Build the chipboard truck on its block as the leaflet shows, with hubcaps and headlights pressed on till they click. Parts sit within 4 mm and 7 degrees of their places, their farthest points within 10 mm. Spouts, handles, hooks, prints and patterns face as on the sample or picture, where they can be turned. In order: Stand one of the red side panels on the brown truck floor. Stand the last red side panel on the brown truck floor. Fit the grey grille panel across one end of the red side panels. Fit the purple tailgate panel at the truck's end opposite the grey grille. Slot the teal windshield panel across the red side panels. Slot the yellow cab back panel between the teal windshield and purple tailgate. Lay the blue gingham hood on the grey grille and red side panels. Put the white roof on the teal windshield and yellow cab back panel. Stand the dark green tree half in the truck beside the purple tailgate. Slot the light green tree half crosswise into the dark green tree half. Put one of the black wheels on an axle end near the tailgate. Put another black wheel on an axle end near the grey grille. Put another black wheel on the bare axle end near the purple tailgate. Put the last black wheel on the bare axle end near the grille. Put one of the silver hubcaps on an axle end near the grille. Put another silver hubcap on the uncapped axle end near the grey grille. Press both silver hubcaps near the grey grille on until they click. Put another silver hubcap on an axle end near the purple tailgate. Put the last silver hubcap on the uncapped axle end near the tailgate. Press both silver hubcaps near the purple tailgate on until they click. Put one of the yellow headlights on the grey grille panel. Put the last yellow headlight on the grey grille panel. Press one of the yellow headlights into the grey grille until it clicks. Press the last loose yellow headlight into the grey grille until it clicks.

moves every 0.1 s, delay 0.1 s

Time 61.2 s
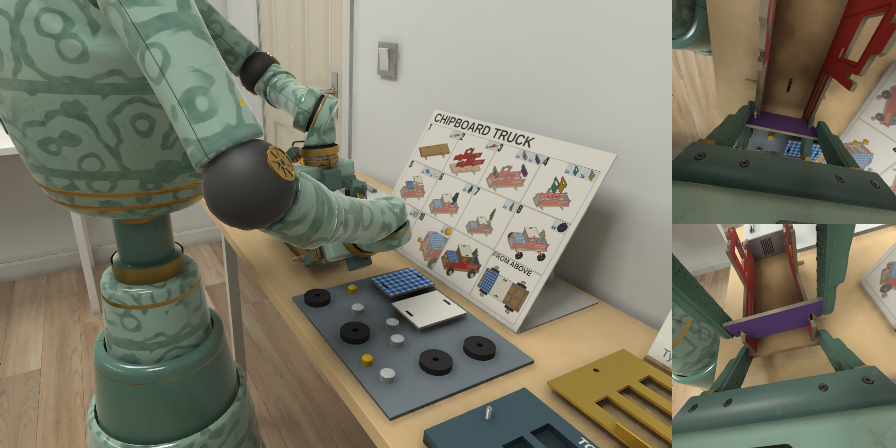C523 R498606459466560572590500543091e476541368 L496595459509599487589498545091e458532531

L499503500497500505500
L500503500498500504500
L500504501
L500505501
hold
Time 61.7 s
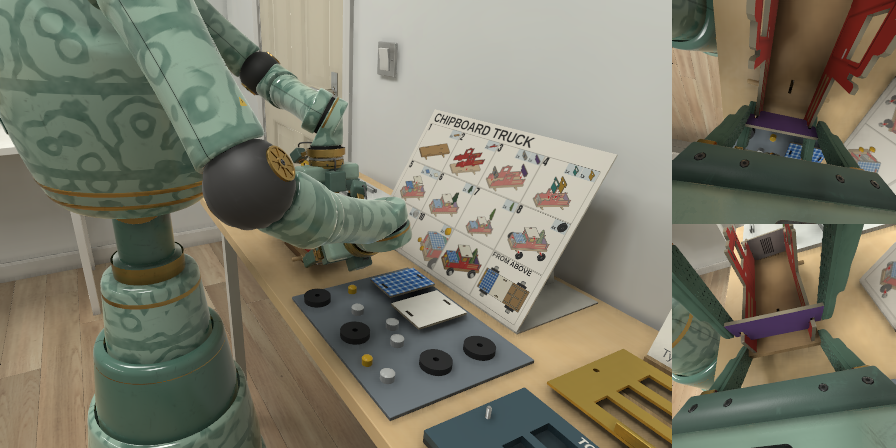C523 R498606459466560572590500543091e476541368 L496596459503599483589505545091e458531531

hold
L499501500
hold
L499502500501500499500
L499504500501500497500
L498506499502500497500
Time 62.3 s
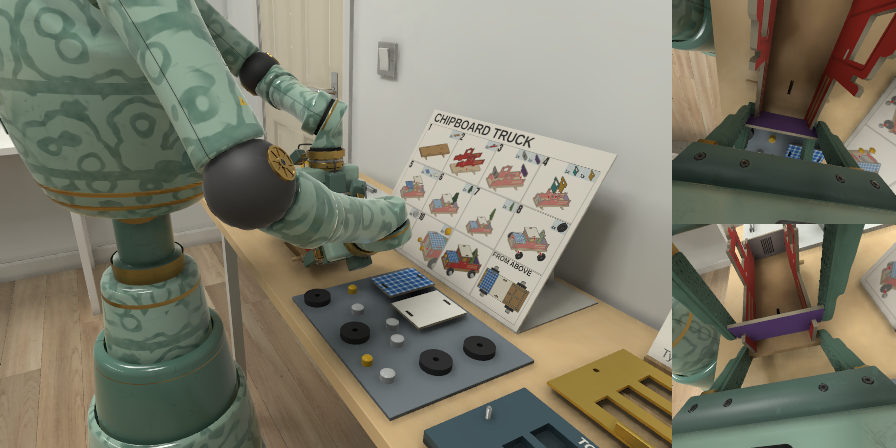C523 R498606459466561572590500543091e477541368 L496597459504599484589504545091e458532530

L498506500502500498500
L499507500
L499507500
L499507500
L499509500500500501500
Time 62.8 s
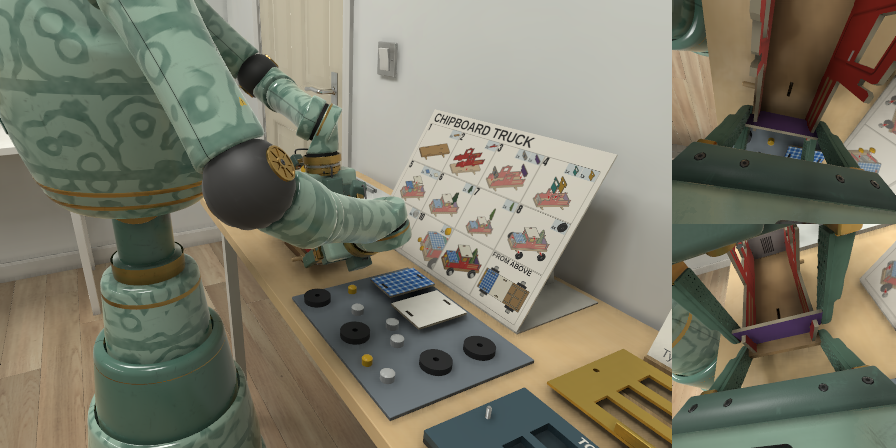C523 R498606459466561572590501543091e477541368 L496599459508599485589500545091e457533530

L499510500500500501500
hold
hold
hold
L498507500
L498505500501500502500
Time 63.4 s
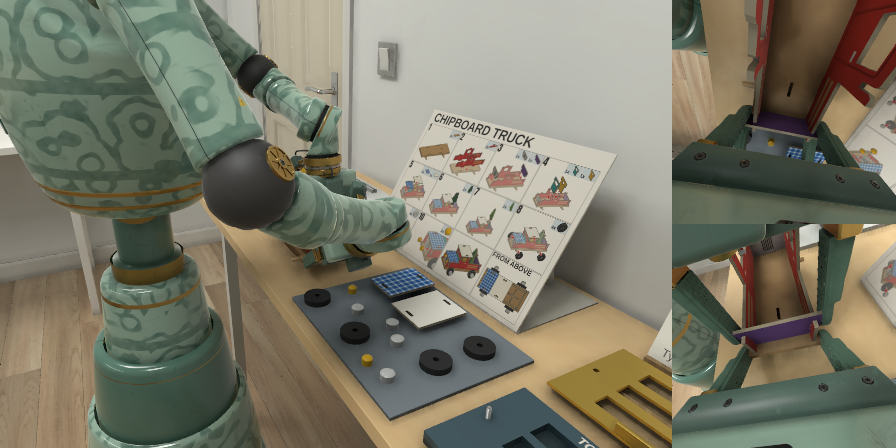C523 R498606459466561572590501543091e477541369 L496600459508599485589500545091e457533529

L498503499
L498501499501500501500
L497500498501500500500
L496502497
L497503497
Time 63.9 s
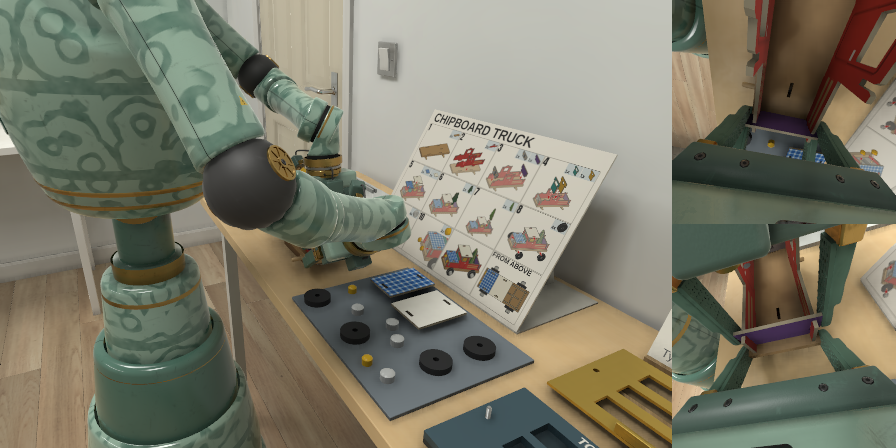C523 R498606458466562571590500543091e477541368 L496600459507599487589500545091e457533529

L498504499
L500505500
L501505501
L501506501
L500506500
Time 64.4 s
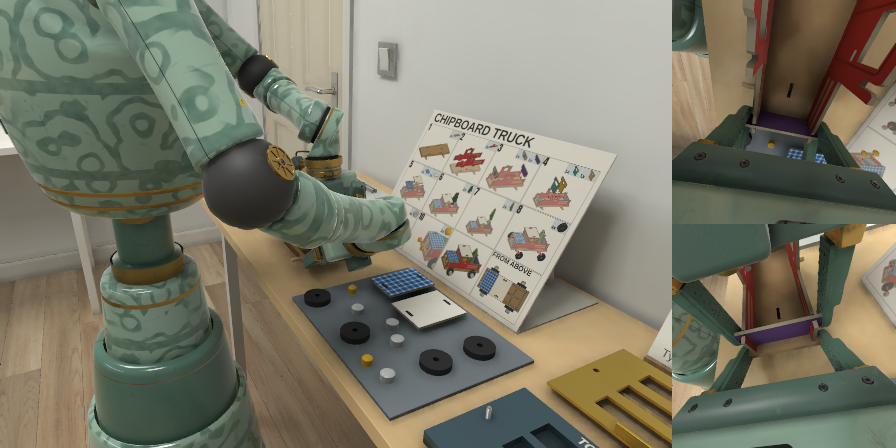C523 R498606458466561571590501543091e477541368 L496600458506599487589500545091e457533528

L499507500
L498507500
L498509500
L499511500
L499511500501500500500
L499511501
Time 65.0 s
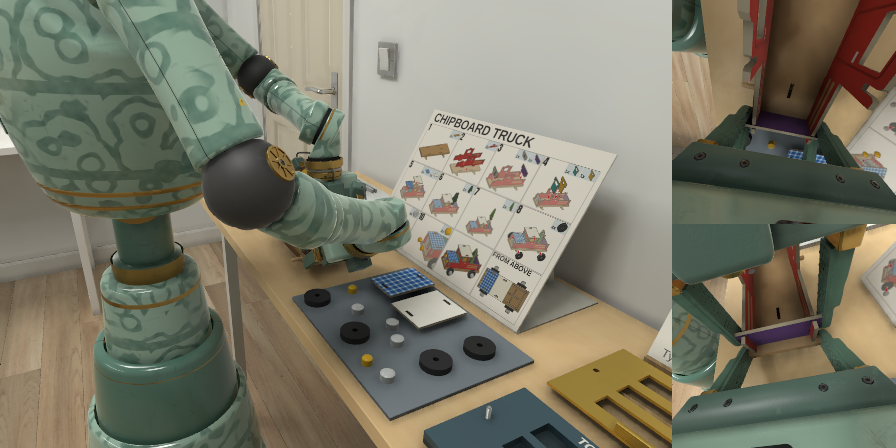C523 R498607458466561572590501543092e477541369 L496601458506599486589501545091e457533528

L499510501
hold
hold
L499505501500500500515
L500499501
L501484500
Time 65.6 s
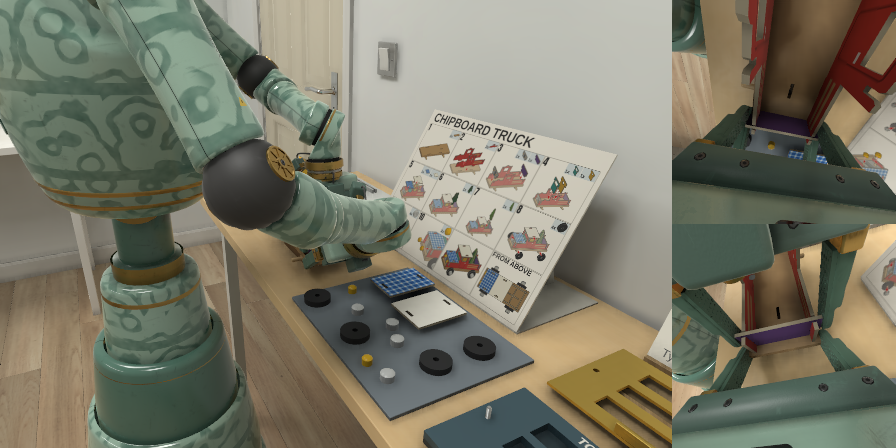C523 R498606459466561572591500542091e477541369 L496602459505599487589501545106e457533528

L500471500
L500459501
L500452505500497500500
L500460523500489502500
L499474543500479504500
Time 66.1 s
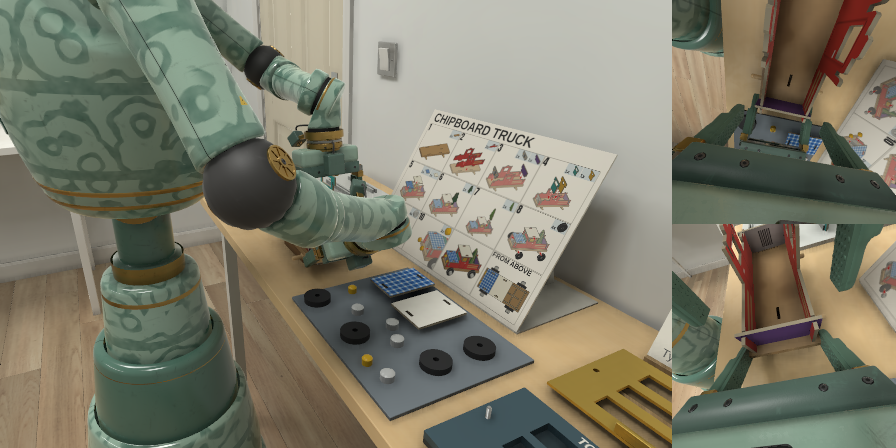C523 R498606459466561572591500542091e477541368 L496586459506599487589501546106e461527532

L497488556500472505500
L497496562501469505500
L497500564502468504500
L498501565502468504503
L497501564501468504500
